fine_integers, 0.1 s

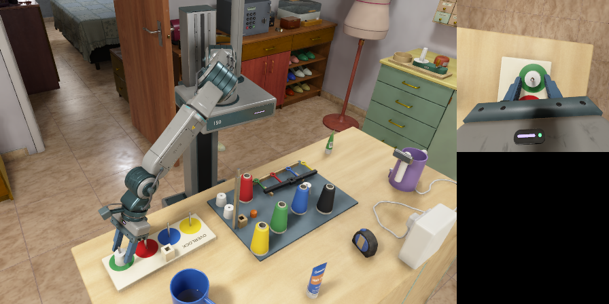R 524 -548 47, 13 -40 -91, -94 -33 1, 47. Base. Camera 1194 -601 839, -71 41 -58, 48 88 3
52360,-54758,4717,23148,-16429,5028,4681,0,0,0

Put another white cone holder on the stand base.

52042,-52987,8222,23401,-16137,5020,4681,-15,0,-1
